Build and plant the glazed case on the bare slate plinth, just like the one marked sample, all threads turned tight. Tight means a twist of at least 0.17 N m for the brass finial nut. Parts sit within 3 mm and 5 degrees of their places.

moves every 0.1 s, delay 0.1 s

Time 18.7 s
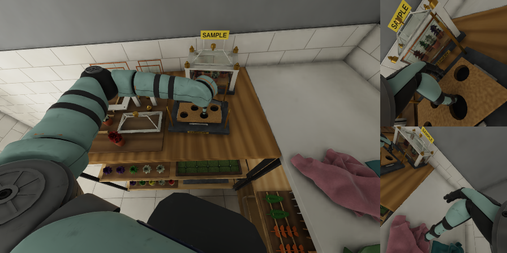C556 R600549287500600500514500599080t513490603i518589604m503590605e623517195 L510610352497600500489500401048t513491605i520430605m505430605e434554327 E520547

hold
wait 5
L499500499
L499502500t500482498i500507500m500509499
L499504500t500494500i500502500m500503500
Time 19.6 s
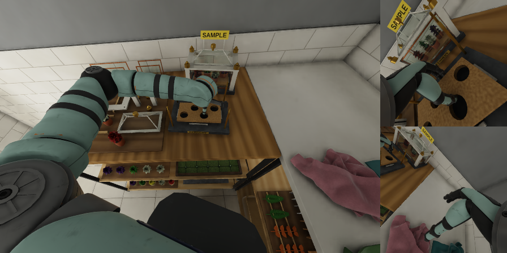C556 R600549287500600500514500599080t513490603i518589604m503590605e623517195 L510610352497600500489500401048t513491605i520430605m505430605e434554327 E520547

L499506499t500501500i500499500m500499500
Lt500501500i500499500m500499500
Lt500501500i500498500m500498500
L499503500t500502500i500497500m500498500
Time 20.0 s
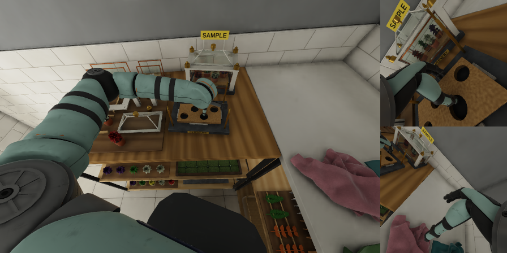C556 R600549288500600500514500599080t513490603i518589604m503590605e623517196 L510612352498600501489501401052t513494605i520429605m505429605e434555327 E520547

Lt500506500i500493500m500494500
Li500491500m500492500
Lt500503500i501490500m501492500
Lt499498500i500503500m501501501
